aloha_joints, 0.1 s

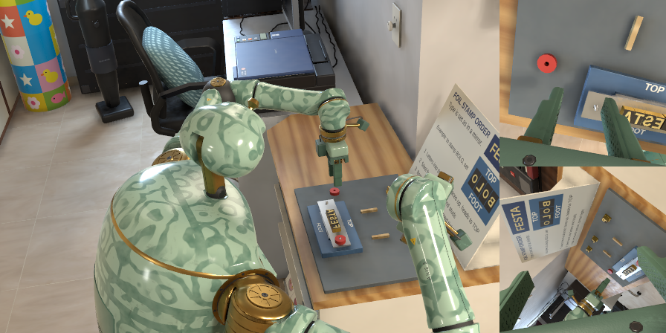R joints 90 49 -31 127 -129 110 -81, 503 -161 322, 53 53 -66, -68 -21 -71, 110. L joints 120 58 -105 100 -114 102 -4, 546 320 104, 0 -2 -100, -23 -97 2, 41. Torso joints 177. Camera -98 -987 1096, 25 80 -54, 93 -36 -10
[2.096, 1.005, -1.828, 1.740, -1.998, 1.787, -0.071, 0.37, 1.572, 0.862, -0.538, 2.219, -2.247, 1.915, -1.406, 1.00, 0.177]

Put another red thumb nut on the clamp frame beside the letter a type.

[2.067, 1.024, -1.801, 1.666, -2.031, 1.814, 0.228, 0.37, 1.574, 0.862, -0.539, 2.220, -2.247, 1.916, -1.405, 1.00, 0.177]
